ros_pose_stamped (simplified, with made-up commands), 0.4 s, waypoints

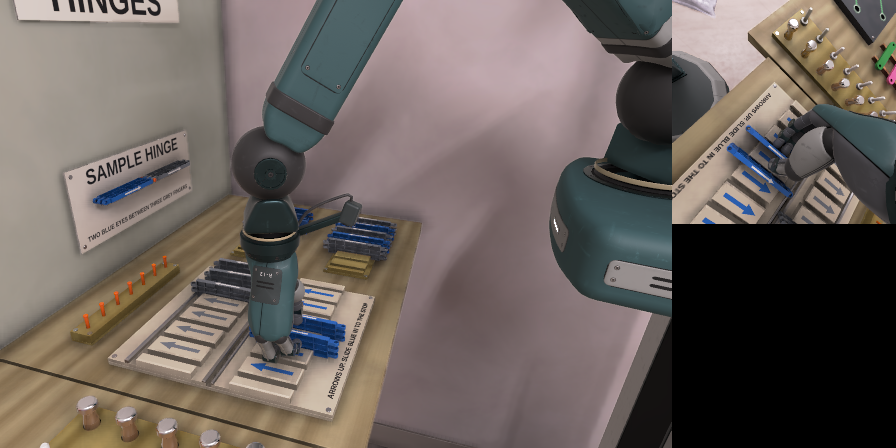R 440 223 44, 8 -60 -80, -10 79 -60, 16, tips 15 31 124, 24 63 126, 6 62 125. Base. Camera 215 647 414, 34 -85 -41, -92 -39 4
pose: {position: {x: 0.4395, y: 0.2228, z: 0.0443}, orientation: {x: -0.062, y: 0.946, z: -0.316, w: 0.022}}
gripper: {position: 0.0162}
thumb: {thumb_x: 0.0151, thumb_y: 0.0311, thumb_z: 0.1243}
index: {index_x: 0.0237, index_y: 0.0625, index_z: 0.1255}
middle: {middle_x: 0.0061, middle_y: 0.0621, middle_z: 0.1248}
base: {forward: 0.0000, left: 0.0000, turn_left: 0.000}

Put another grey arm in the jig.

pose: {position: {x: 0.4388, y: 0.2276, z: 0.0617}, orientation: {x: -0.062, y: 0.946, z: -0.316, w: 0.022}}
gripper: {position: 0.0000}
thumb: {thumb_x: 0.0163, thumb_y: 0.0408, thumb_z: 0.1212}
index: {index_x: 0.0231, index_y: 0.0574, index_z: 0.1239}
middle: {middle_x: 0.0061, middle_y: 0.0582, middle_z: 0.1233}
base: {forward: 0.0001, left: 0.0000, turn_left: 0.000}
